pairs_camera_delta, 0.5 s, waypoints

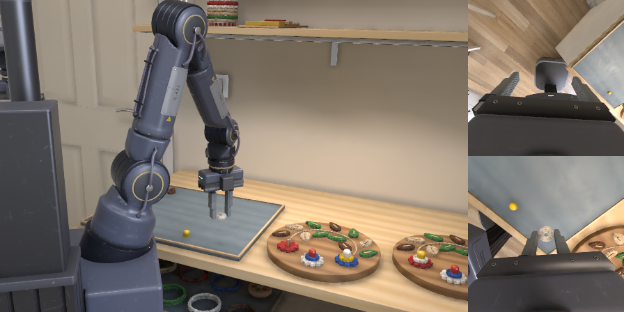R -36 151 1242, -2 96 29, 89 -11 44, 33. L -598 -89 1298, -2 96 28, 97 -5 22, 110. Base. Camera 582, 2 -96 -28

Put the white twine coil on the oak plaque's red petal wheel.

R: position x=+130 y=+16 z=-47 rotation rx=-0.1 ry=-0.3 rz=-0.4 grip=-8 | L: position x=+0 y=+0 z=+0 rotation rx=+0.1 ry=+0.0 rz=+0.0 | base forward=+0 left=+0 turn_left=+0.0
